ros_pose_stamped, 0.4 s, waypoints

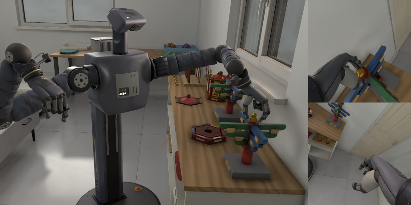R 341 -401 332, 1 -1 -100, 82 57 0, 29, tips 15 16 125, 15 77 126, 7 43 74, -10 40 66, -22 39 59. L 590 326 254, 0 0 -100, -87 -50 0, 38, tips 15 -20 124, 24 -73 125, 6 -73 126, -10 -40 66, -22 -39 60. Base. Camera 1184 -626 694, -76 55 -35, 58 81 3
right_pose: {position: {x: 0.3406, y: -0.4014, z: 0.3319}, orientation: {x: 0.464, y: 0.886, z: -0.001, w: 0.004}}
right_gripper: {position: 0.0291}
right_thumb: {thumb_x: 0.0151, thumb_y: 0.0159, thumb_z: 0.1245}
right_index: {index_x: 0.0146, index_y: 0.0770, index_z: 0.1258}
right_middle: {middle_x: 0.0066, middle_y: 0.0431, middle_z: 0.0738}
right_ring: {ring_x: -0.0100, ring_y: 0.0398, ring_z: 0.0656}
right_little: {little_x: -0.0217, little_y: 0.0391, little_z: 0.0593}
left_pose: {position: {x: 0.5899, y: 0.3258, z: 0.2536}, orientation: {x: -0.866, y: 0.500, z: -0.002, w: 0.000}}
left_gripper: {position: 0.0376}
left_thumb: {thumb_x: 0.0153, thumb_y: -0.0204, thumb_z: 0.1244}
left_index: {index_x: 0.0241, index_y: -0.0729, index_z: 0.1253}
left_middle: {middle_x: 0.0063, middle_y: -0.0730, middle_z: 0.1255}
left_ring: {ring_x: -0.0098, ring_y: -0.0400, ring_z: 0.0655}
left_little: {little_x: -0.0216, little_y: -0.0392, little_z: 0.0596}
base: {forward: 0.0000, left: 0.0000, turn_left: 0.000}

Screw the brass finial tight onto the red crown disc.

right_pose: {position: {x: 0.3407, y: -0.4013, z: 0.3320}, orientation: {x: 0.468, y: 0.884, z: -0.001, w: 0.004}}
right_gripper: {position: 0.0301}
right_thumb: {thumb_x: 0.0149, thumb_y: 0.0161, thumb_z: 0.1245}
right_middle: {middle_x: 0.0066, middle_y: 0.0431, middle_z: 0.0739}
right_ring: {ring_x: -0.0100, ring_y: 0.0398, ring_z: 0.0657}
right_little: {little_x: -0.0213, little_y: 0.0396, little_z: 0.0586}
left_pose: {position: {x: 0.5910, y: 0.3262, z: 0.2532}, orientation: {x: -0.996, y: 0.091, z: 0.001, w: 0.000}}
left_gripper: {position: 0.0381}
left_thumb: {thumb_x: 0.0154, thumb_y: -0.0202, thumb_z: 0.1244}
left_index: {index_x: 0.0245, index_y: -0.0737, index_z: 0.1250}
left_middle: {middle_x: 0.0063, middle_y: -0.0727, middle_z: 0.1255}
left_ring: {ring_x: -0.0098, ring_y: -0.0400, ring_z: 0.0660}
left_little: {little_x: -0.0214, little_y: -0.0395, little_z: 0.0594}
